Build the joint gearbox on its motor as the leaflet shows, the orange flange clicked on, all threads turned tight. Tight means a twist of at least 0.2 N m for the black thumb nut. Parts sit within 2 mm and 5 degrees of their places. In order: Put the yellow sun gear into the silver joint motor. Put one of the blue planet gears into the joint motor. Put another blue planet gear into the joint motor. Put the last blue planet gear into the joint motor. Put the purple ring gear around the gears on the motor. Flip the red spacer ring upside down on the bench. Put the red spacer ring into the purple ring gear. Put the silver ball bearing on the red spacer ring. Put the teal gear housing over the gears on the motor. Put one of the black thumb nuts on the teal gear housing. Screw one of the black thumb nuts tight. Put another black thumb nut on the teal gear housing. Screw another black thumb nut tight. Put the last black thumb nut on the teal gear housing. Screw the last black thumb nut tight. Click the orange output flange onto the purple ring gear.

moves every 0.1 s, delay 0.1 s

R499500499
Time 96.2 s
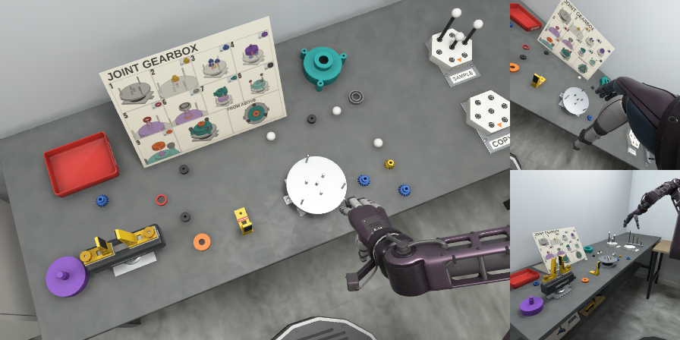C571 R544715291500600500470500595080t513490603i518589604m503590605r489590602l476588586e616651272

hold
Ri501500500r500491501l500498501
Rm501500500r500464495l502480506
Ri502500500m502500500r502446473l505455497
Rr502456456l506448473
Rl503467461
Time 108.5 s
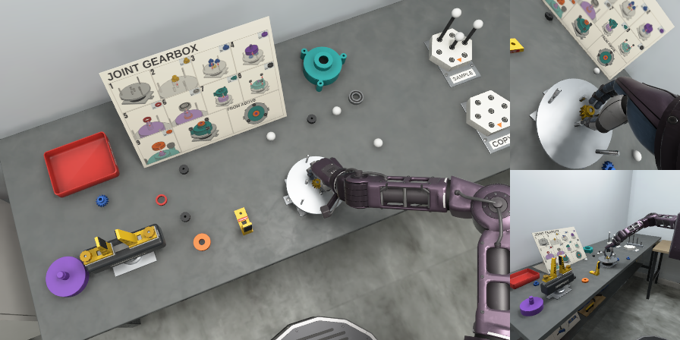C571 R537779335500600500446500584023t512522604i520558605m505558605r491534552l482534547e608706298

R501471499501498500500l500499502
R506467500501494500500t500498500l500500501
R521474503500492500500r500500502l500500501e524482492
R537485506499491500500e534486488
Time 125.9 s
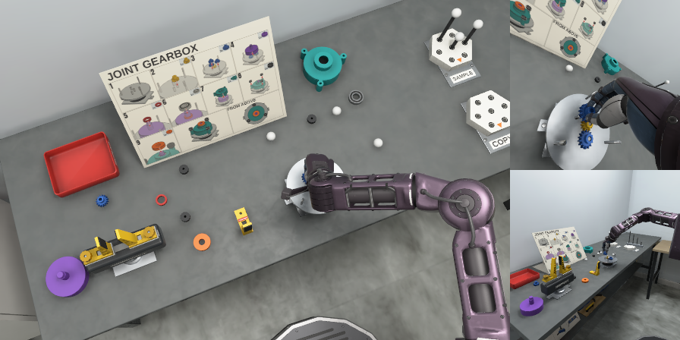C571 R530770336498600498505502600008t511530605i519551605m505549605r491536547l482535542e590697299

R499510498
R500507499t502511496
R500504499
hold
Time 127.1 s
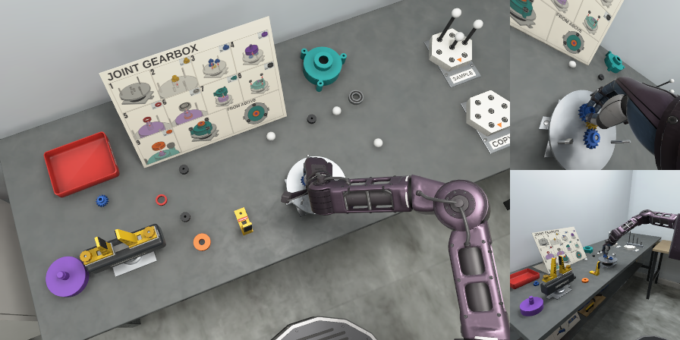C571 R530775336497600499504502600008t511530604i519551605m505549605r491536547l482535542e590700299

R499502499
hold
R499500499
hold
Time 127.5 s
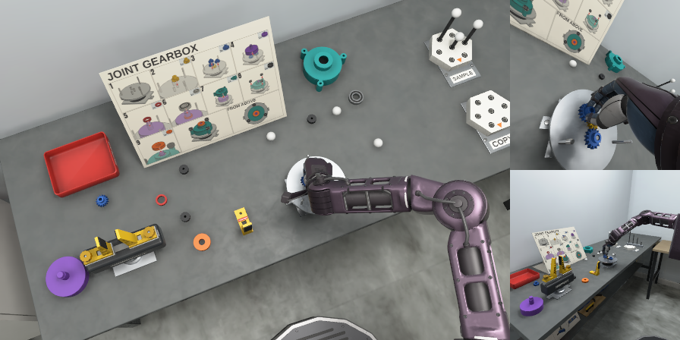C571 R530776336498600498504502600008t512530604i519551605m505549605r491536547l482535542e590701299

hold
R499501499
R499502499
R499502499
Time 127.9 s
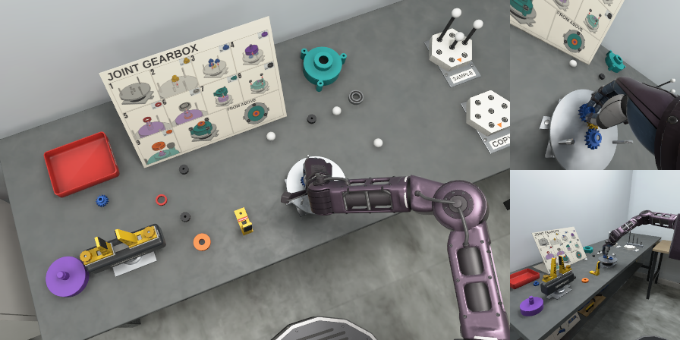C571 R530776336498600498504502600008t512530604i519551605m505549605r491536547l482535542e589701299

R500502499
R500503498
R500504498
R499504499
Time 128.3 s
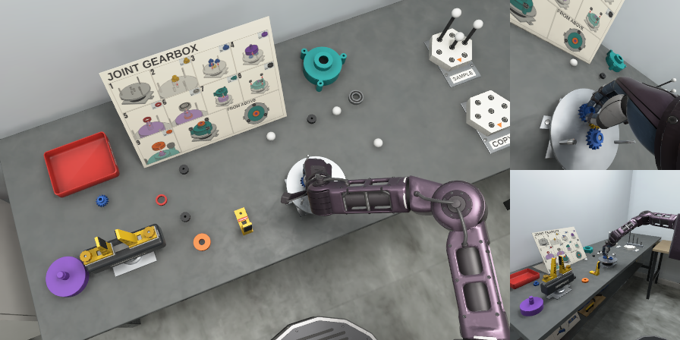C571 R530777336497600498504502600008t512530604i519551605m505549605r491536547l482535542e589702300

R499504499
hold
R500502498
hold
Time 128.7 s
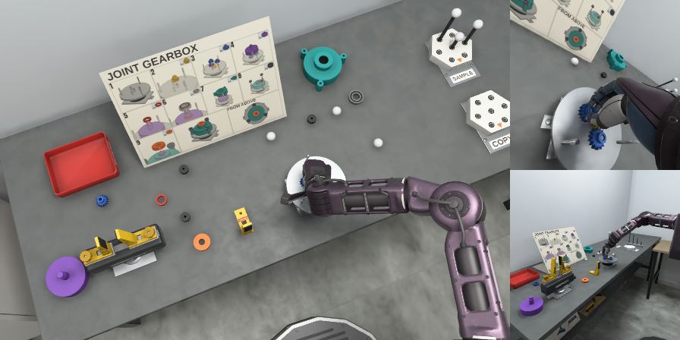C571 R530779336498600498504502600008t512530604i519551605m505549605r491536547l482535542e589703300

hold
Rt501508497i500495498m500496498
Rt500503499i500498499m500499499
R500499499t500499500i500501500m500501500
Rt500497500i499503500m500504500
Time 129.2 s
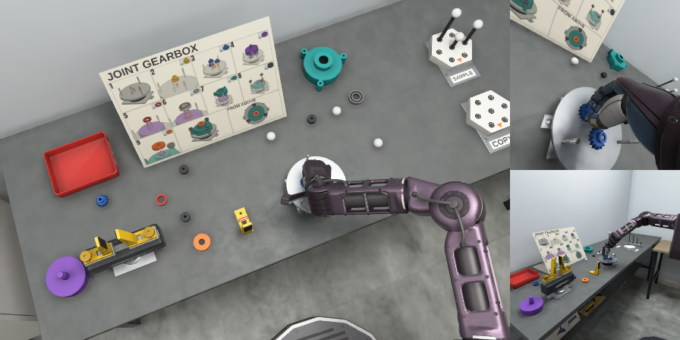C571 R530779336498600499504502600008t512529604i520551605m505549605r491536547l482535542e589703300

Rt500495500i500505500m500505500
Rt500492500i500508500m500508500r500500501l500499503
Rt501494500i500505500m500506500r500498505
Ri500501500m500503500r500499504l500498505
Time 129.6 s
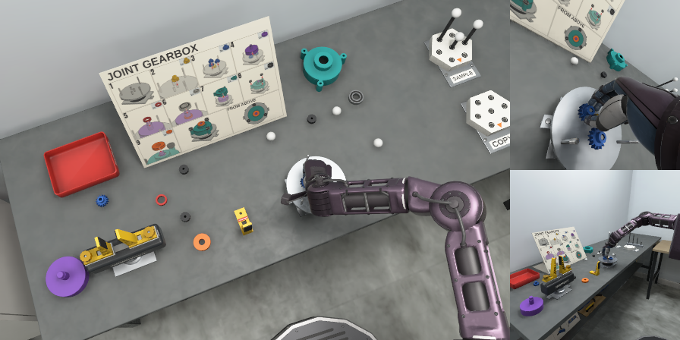C571 R530779336498600498504502600019t512524604i520557605m505555605r491536547l482535543e589703300

R499498499r500497504l500499502
R499489499m501500500r500498503l500500501e501489499
R499478498t500497500i500502500m501503500r500499503l501500501
R499468498
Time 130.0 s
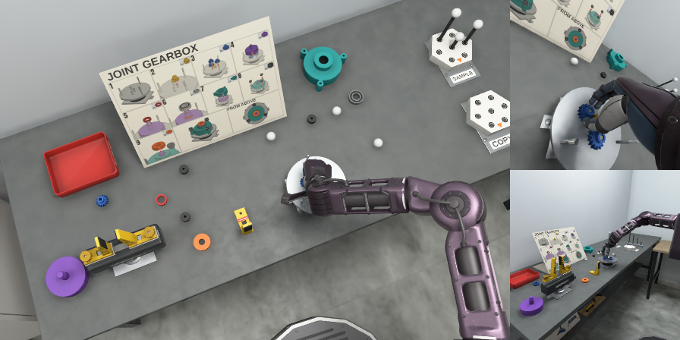C571 R530778336497600498505502600024t513521604i520558605m505558605r492533553l481533547e589702300

R499464499
R499466499r500501501l500500501
R499473499l500500501
R499484499l500500501
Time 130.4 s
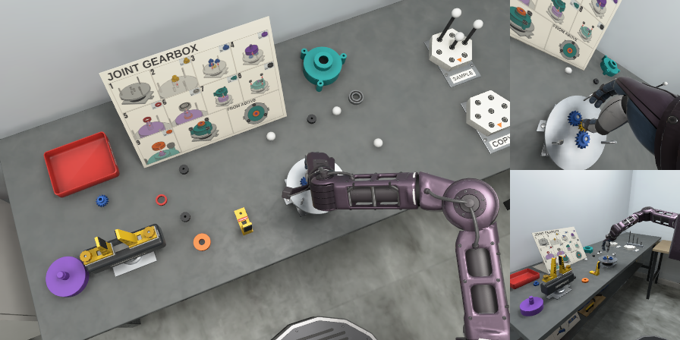C571 R530765336497600499505502600030t512518604i520560605m506561605r492533555l482533548e591694299

Rl500500501
Rl500500501
hold
hold
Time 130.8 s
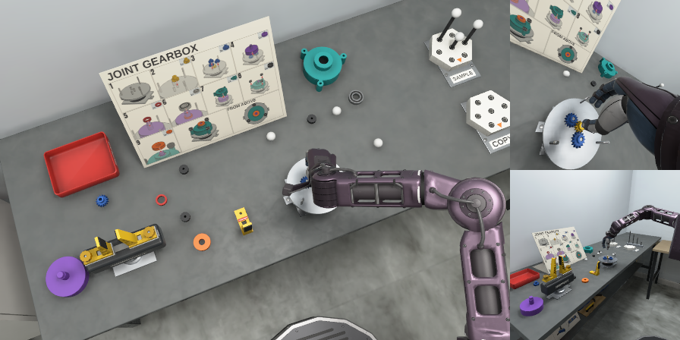C571 R530761336498600498504502600030t512518604i520560605m506561605r492534555l482533549e592692298

B502502502
B510507507
B520514514
B530522522
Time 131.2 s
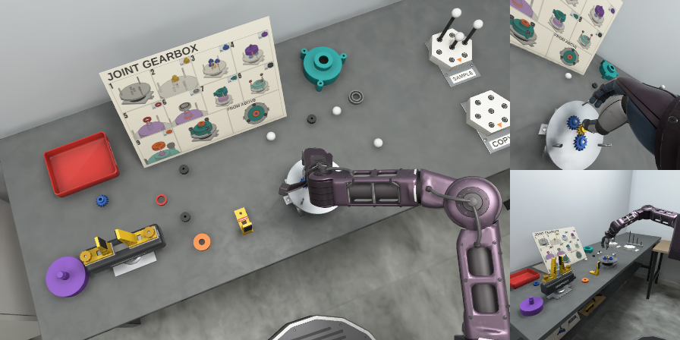C571 R526760337497600499503501600030t512518604i520560605m506561605r492534555l482533550e589692300

R496502502 B539528528
B545532532
B549536535
B550538537
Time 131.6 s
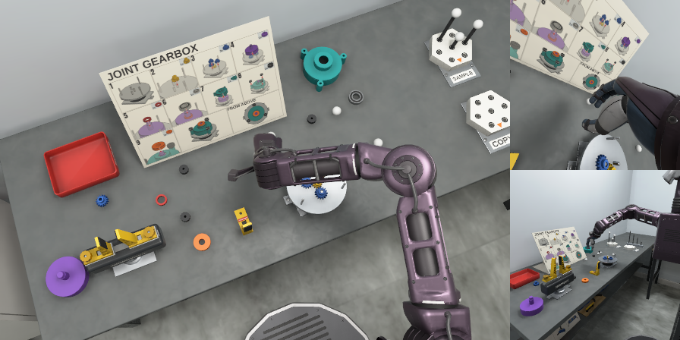C571 R495761346498600498494502600030t512518604i520560605m506561605r492534555l482533550e565692313

B548537536
B547535534
B541530530
B534524525
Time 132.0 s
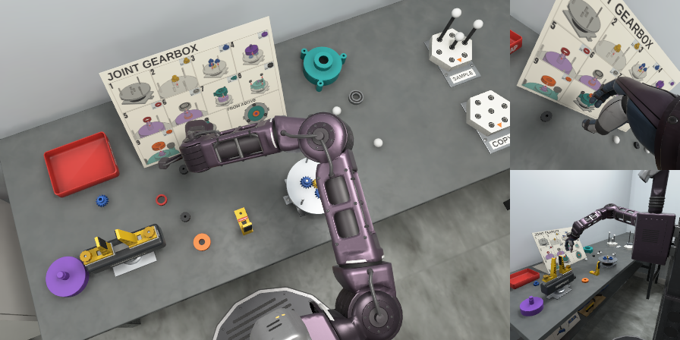C571 R456761353498600498483502599030t512518604i520560605m506561605r492534555l482533550e529692328

B525518518
B515511511
hold
hold
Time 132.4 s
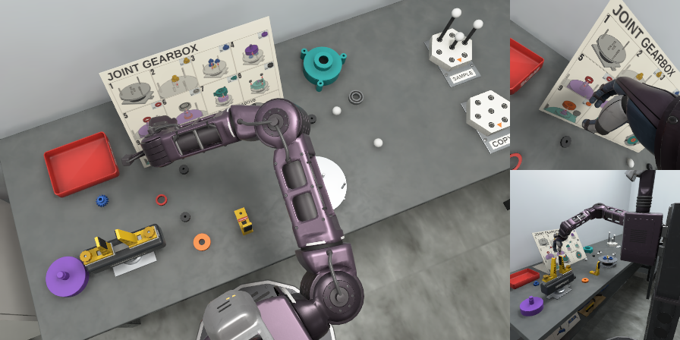C571 R439761355498600498479502598030t512518604i520560605m506561605r492534555l482533550e510692335

hold
hold
hold
hold
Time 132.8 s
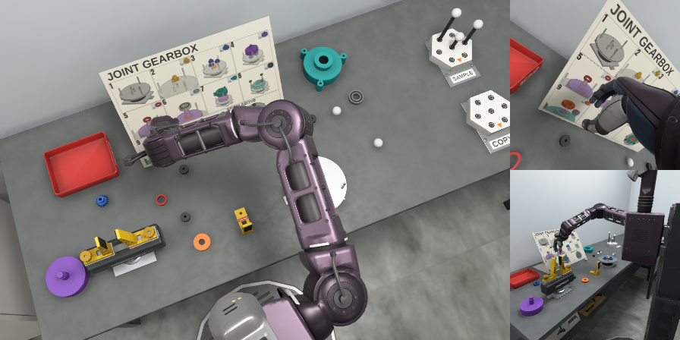C571 R440761355498600498479502598030t512518604i520560605m506561605r492534555l482533550e510692335

hold
hold
R499490498500493500500
R496482497500485500500
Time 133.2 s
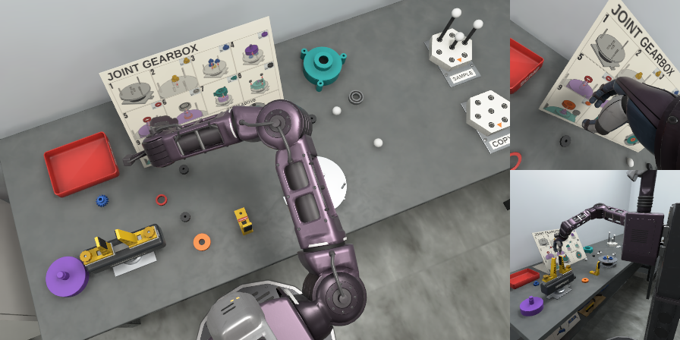C571 R440760355498600498478502598030t512518604i520560605m506561605r492534555l482533550e510692335

R490475493501481500500
R484474487501481499500
R474475481500481499500
R466479476500481500500e482489492
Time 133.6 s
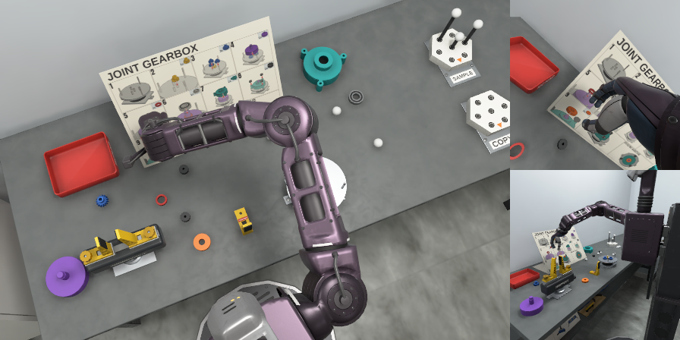C571 R436751352499600498454501589030t512518604i520560605m506561605r492534555l482533550e513688334

R460485473500481500500
R458492471501481500500
R457499470501481500500
R458504470500481500500
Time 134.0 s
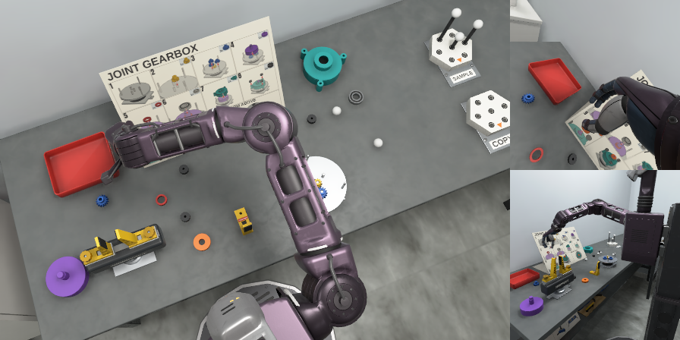C571 R420746341500600498433501574030t512518604i520560605m506561605r492534555l482533550e503686331

R459511471500481501500e469513488
R462519473500481501500
R468529476501481501500
R474537481501482500500
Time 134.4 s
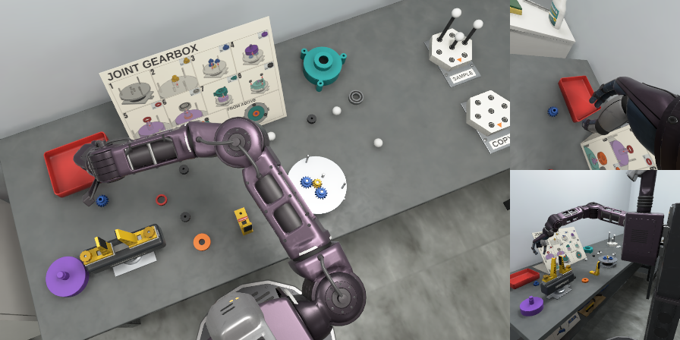C571 R404752330501600499415501553030t512518604i520560605m506561605r492534555l482533550e491691326

R481542486501481500500
R487543490500481501500
R494541494500481501500e494530497
R497537497501483501500e498528497
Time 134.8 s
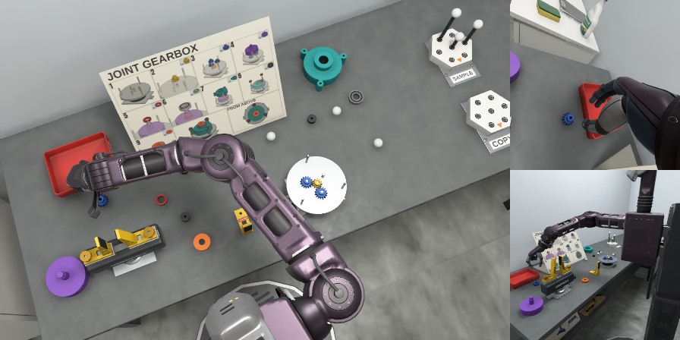C571 R397768325501600499404501529030t512518604i520560605m506561605r492534555l482533550e484705323

R499530499501487501500e497524497
R500524499500492501500
R501513499500496500500
R501505499
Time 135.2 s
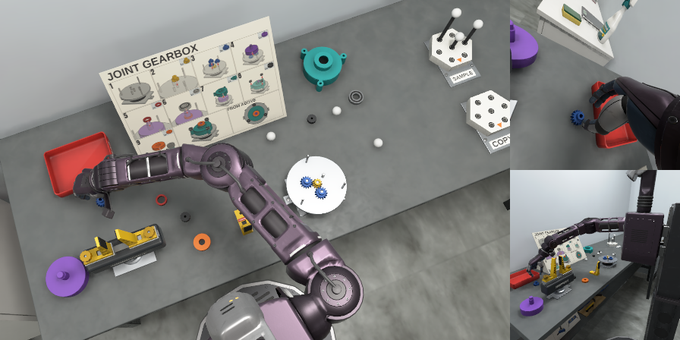C571 R396780325500600500401500513030t512518604i520560605m506561605r492534555l482533550e483714322

R500500499
hold
hold
R498507501500492500500e500517497
R497515502500485500500e499531492
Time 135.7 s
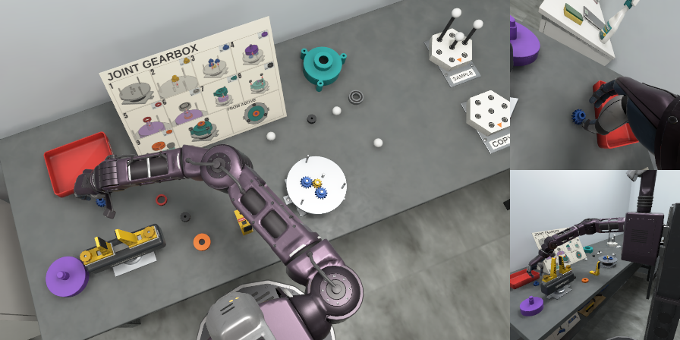C571 R396780325501600500401501513030t512518604i520560605m506561605r492534555l482533550e483715321

R498522503500484500500e497533488
R499521501501489501500t500505500i500496500m500496500e495524489
R500517500501494500500e496516490
R500511499m500496500
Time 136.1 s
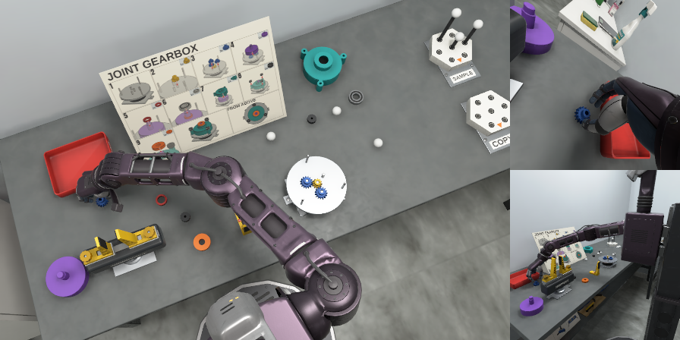C571 R395788326500600500400500494028t513519604i520560605m506560605r492534555l482533550e482727317

R500507500t500504500i500496500m500495500
R500504500t500504500
R499501499i500496500m500495500
Rt500503500i500496500m500495500
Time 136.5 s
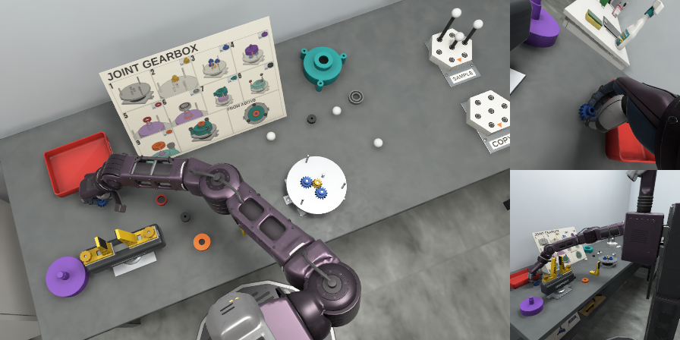C571 R395791326501600500400501492017t513524604i520555605m506554605r492534555l482533550e480730315

Rt500504500i500496500m500495500
Rt500504500i500496500m500495500
Rt500499500i500496500m499500500
Rt500503499i500499500m499498499
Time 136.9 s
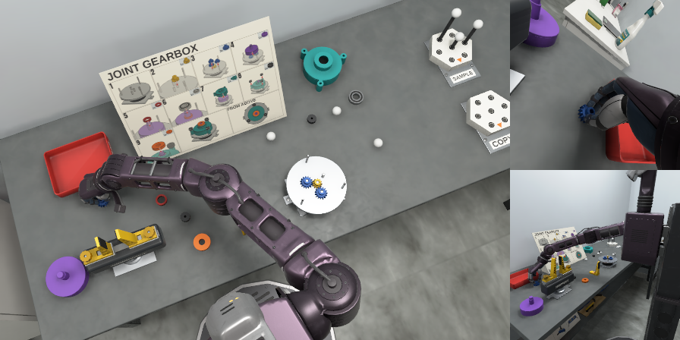C571 R395791326501600500400501493011t513527605i520551605m506550606r492534555l482533550e480730315

Rt501508497i499499499m500497498r500500499
R501496499t501511497i499498499m500495498r500500497l501500498
R501490499t501508498m500496499
R500485499t500508498i499496499m500496498
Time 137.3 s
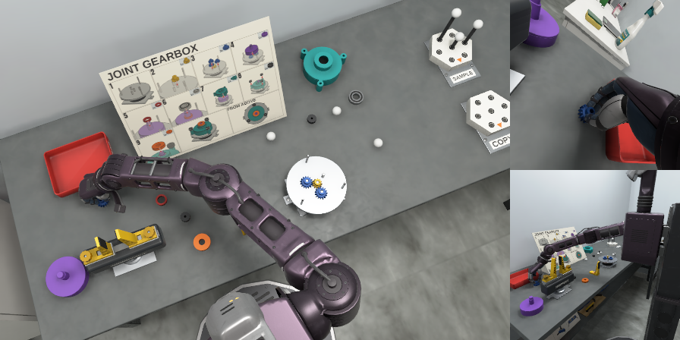C571 R395791326501600500400501493009t513528604i520551605m505549605r492534554l482533549e480729315

R500485499r500500498l500500498
R501488499m500495498r500500498
Rr500500498l500500498
Rr500500498l500500498
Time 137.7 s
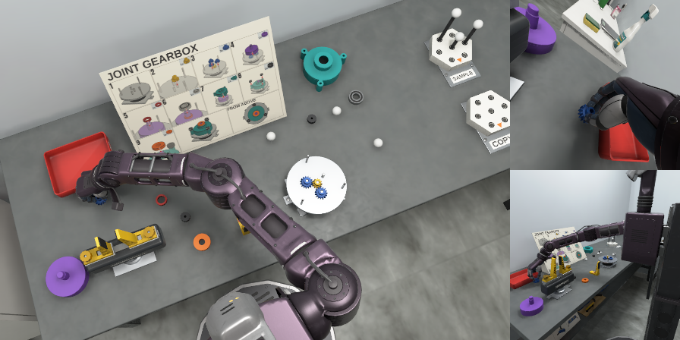C571 R395786326501600500400501493009t513528604i519550605m506549605r492534551l482533547e482726318

hold
Rr500500498l500501498
R500499499
R500497499
R500493499r500501499l500501499e500492500
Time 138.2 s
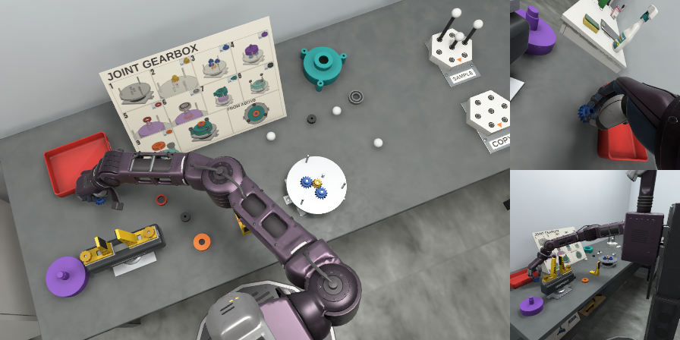C571 R396785326501600500400501493009t513528604i519550605m506549605r492534549l482534544e482726318

R500488499e500487500
R500482499e500482500
R500478499e500480500
R500474499r500501499e501477501
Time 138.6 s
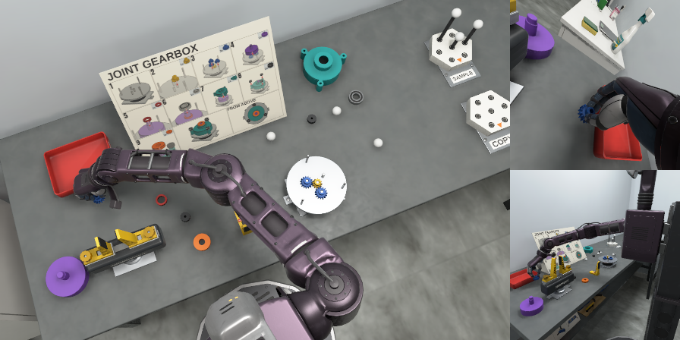C571 R395781326501600500400501493009t513528604i519550605m506549605r492534548l482535543e482722318

R500476499e501478501
R500478499e501480501
R500483499e500482499
R500482499e500482499
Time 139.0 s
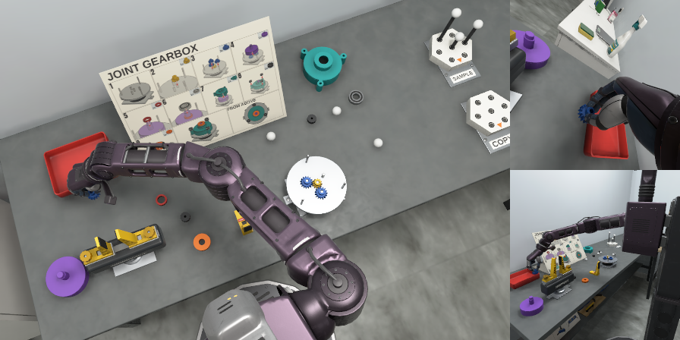C571 R395771326501600500400501493009t513528604i519550605m506549605r492535547l482535543e482713319

R500481499e500481499
R500478499e501480500
R501479499e501480500
R501478499e501478500
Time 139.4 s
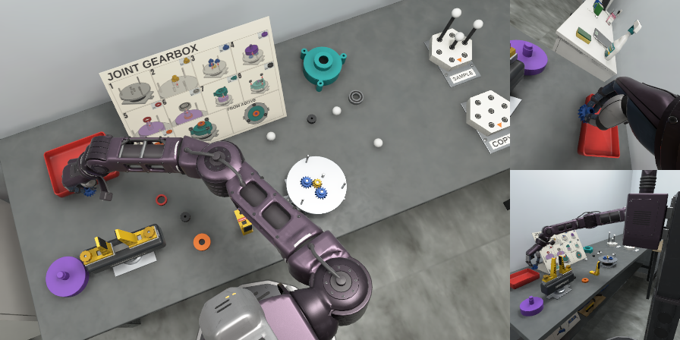C571 R395764326501600500400501493009t513528604i519550605m506549605r492535547l482535543e482705318

R500477498e500477500
R500478499e500479500
R500479499e500480500
R500480499e500480500
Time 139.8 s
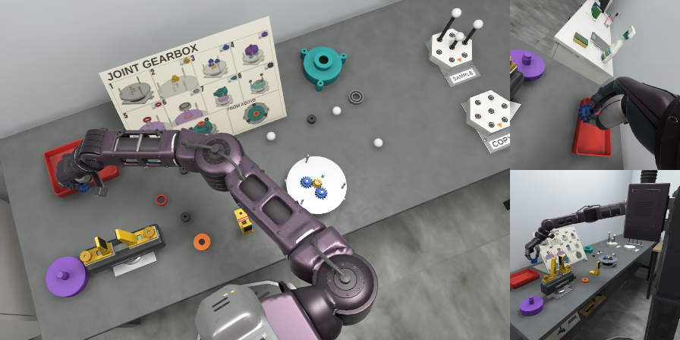C571 R395755326501600500400501493009t513528604i519550605m506549605r492535547l482535543e482696318

R500481499e500481500
R500483498e500483499
R500481498e500481500
R500483499e500483499
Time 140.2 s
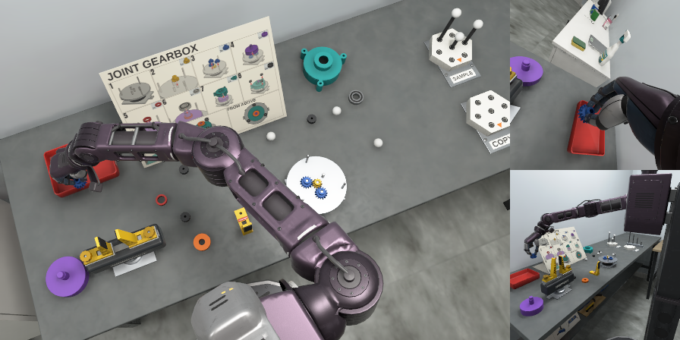C571 R395747326501600500400501493009t513528604i519550605m506549605r492535547l482535543e482689319

R500481499e500482500
R501482499e500483500
R500480499e501481500
R500481499e500481499
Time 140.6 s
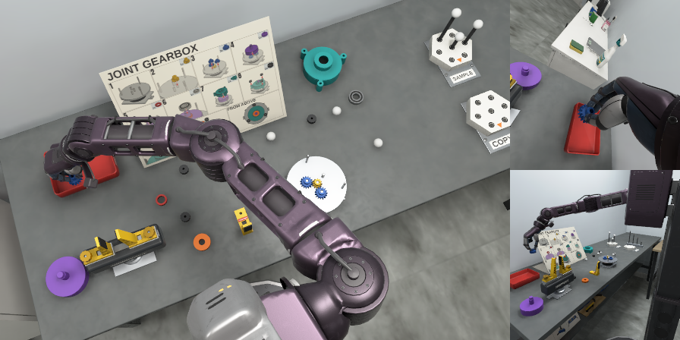C571 R395740326501600500400501493009t513528604i519550605m506549605r492535547l482535543e482681319

R500480499e500481499
R500480498e500480500
R500481498e500481500
R500481499e500482500
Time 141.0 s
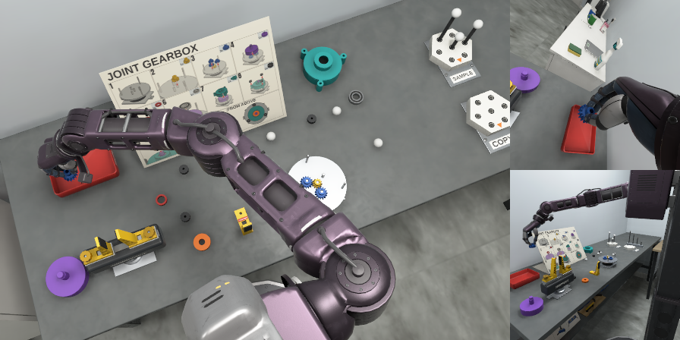C571 R395732326501600500400501493009t513528604i519550605m506549605r492535547l482535543e482674318

R501482499e500483499
R501482499e500482499
R500484499e499482498
R500488498e499487498
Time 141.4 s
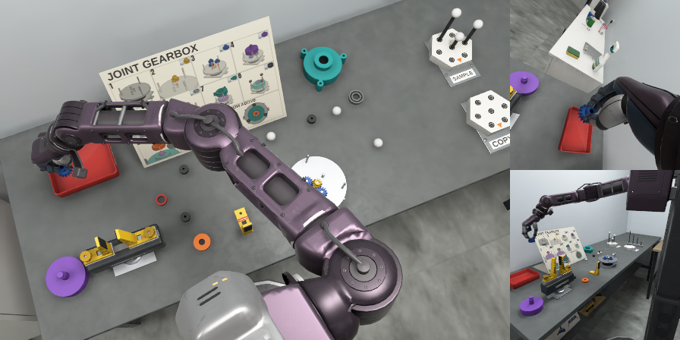C571 R395725326501600500400501493009t513528604i519550605m506549605r492535547l482535543e482666318

R500494498e500493499
hold
R500499499t499508498i500496499r499501500
hold
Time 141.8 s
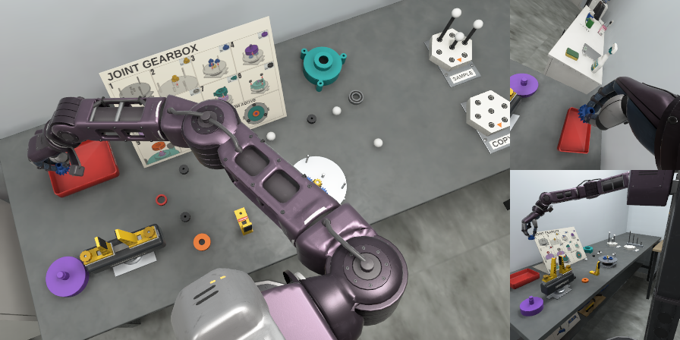C571 R395722326501600500400501493009t513528604i519550605m506549605r492535547l482535543e482663318

hold
R502499499
R510501500500503500500
R521504501500506500500
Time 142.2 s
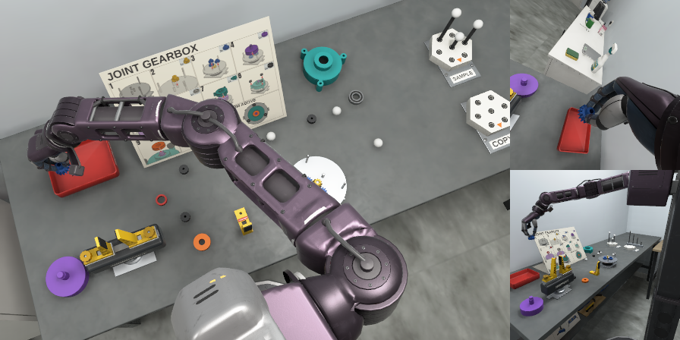C571 R396722326501600500400501493009t512528604i520550605m506549605r491536547l482535543e482663318

R533506502500507500500t501510497m499495497
R542507502500507500500t501511497i499496498m499494497
R549509502500507500500
R554511502500507499500e548497522
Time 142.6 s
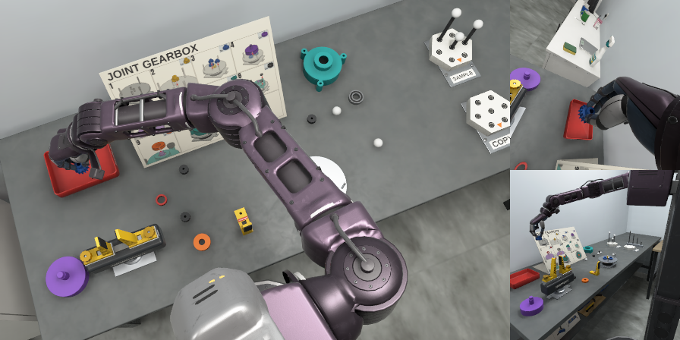C571 R407725327500600501400500501008t512528604i520550605m505549605r491536547l482535543e494661327

R556511503499507499500e550500518
R556511503499508499500e553502514
R557512503500508499500
R557512503500507499500
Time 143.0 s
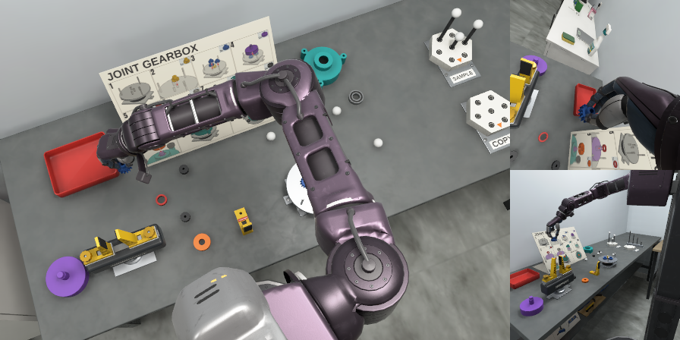C571 R429729329501600500401501512008t512528604i520550605m505549605r491536547l482535543e514661335

R557512503500507499500
R557512503500507499500
R556512503500507499500
R557512503500507499500
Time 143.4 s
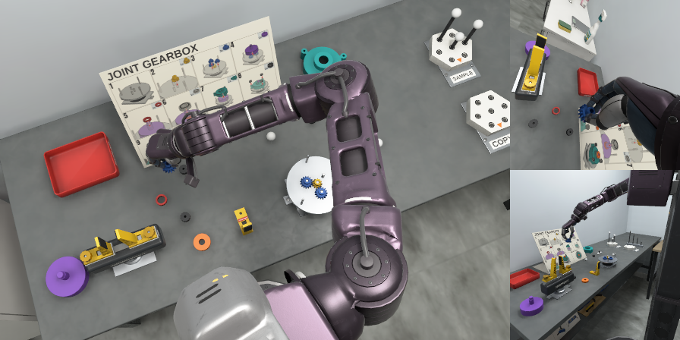C571 R452734331501600501402501522008t512528604i520550605m505549605r491536547l482535543e536665336

R556511503500507500500e550499488
R556512503500508499500e550497485
R557512503500508499500e549495482
R557512503500507499500e546494480
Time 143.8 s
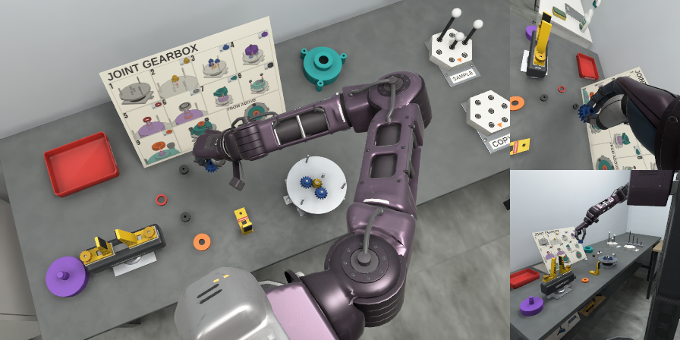C571 R475739334501600501405501532008t512528604i520550605m505549605r491536547l482535543e557665331

R556512503500507500500e543491479
R557512504500507500500
R557512504499508499500
R557512504499508499500
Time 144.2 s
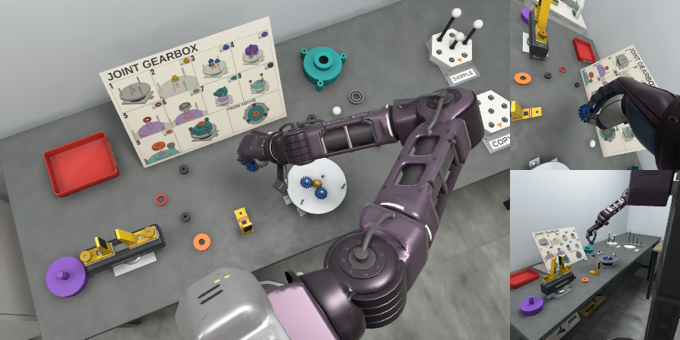C571 R498744336502600501409501541008t512528604i520550605m505549605r491536547l482535543e574662323

R556512504500507499500
R556512504500507499500
R555514504500507499500
R552517503500508499500
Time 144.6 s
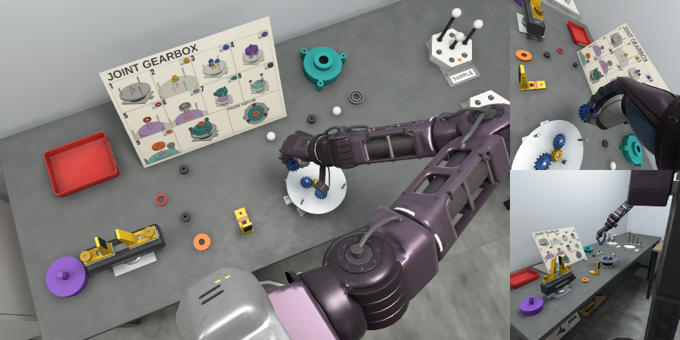C571 R521749338503600500414502550008t512528604i520550605m505549605r491536547l482535543e587658314

R544521503500508500500
R533525502500507500500
R519526501500505499500
R507523500500504499500
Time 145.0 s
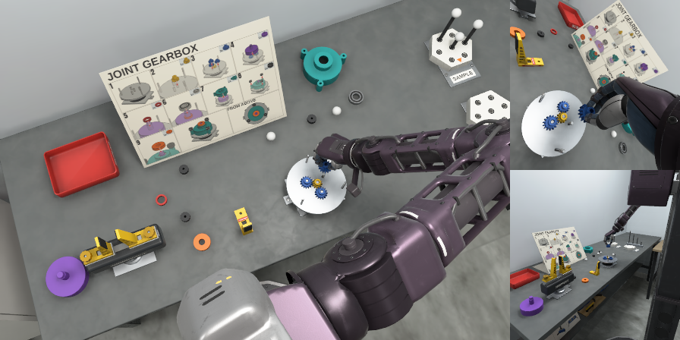C571 R540757339503600499419503559008t512528604i520550605m505549605r491536547l482535543e591658309

R500515499
Rt502511496i499495498m500495498
hold
hold
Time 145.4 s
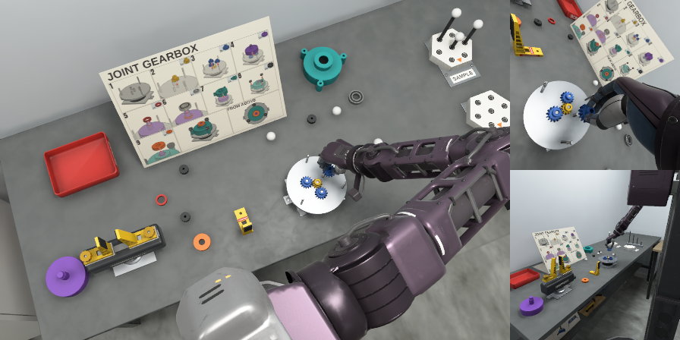C571 R542764339503600499421503562008t512528604i520550605m505549605r491536547l482535543e590663308

hold
hold
R497499501
hold
